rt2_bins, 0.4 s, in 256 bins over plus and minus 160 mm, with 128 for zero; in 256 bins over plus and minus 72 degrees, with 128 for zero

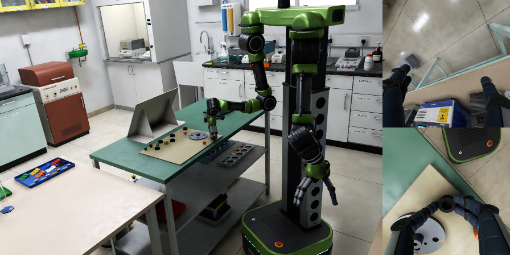R 322 -319 25, 0 0 -100, 18 98 0, 27, tips 0 -23 145, 12 21 147, -12 22 146. L 372 635 126, 25 28 -93, -95 23 -19, 126, tips 0 75 145, 12 -74 147, -12 -74 147. Base. Camera 1110 1389 848, -33 -87 -37, -92 39 -9

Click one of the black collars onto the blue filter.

0 128 128 128 128 128 128 235 128 137 126 128 121 126 128 121 126 128 128 128 128 128 128 0 128 128 128 128 128 128 128 128 128 128 128 128
